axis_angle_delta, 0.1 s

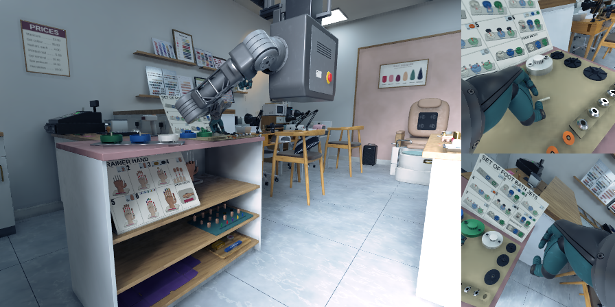R 544 -332 1102, 1 0 -100, 100 -1 1, 11, tips 17 29 107, 17 65 108, 7 44 74, -10 40 66. L 534 -93 822, -13 -41 -90, -96 30 0, 6, tips 17 -32 107, 18 -62 108, 6 -44 74, -10 -40 66. Base. Camera -438 948 916, 65 -75 -15, -76 -65 0

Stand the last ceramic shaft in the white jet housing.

right gripper: 1.1; thumb: 0.0 -0.1 0.0; index: 0.0 0.0 0.0; middle: 0.0 0.0 0.0; ring: 0.0 0.0 -0.1
left position: 0.1 -0.1 -0.1; gripper: 0.7; thumb: 0.0 0.0 0.0; index: 0.0 0.0 0.0; middle: 0.0 0.0 0.0; ring: 0.0 0.0 0.0
base: 0.0 0.0 0.0
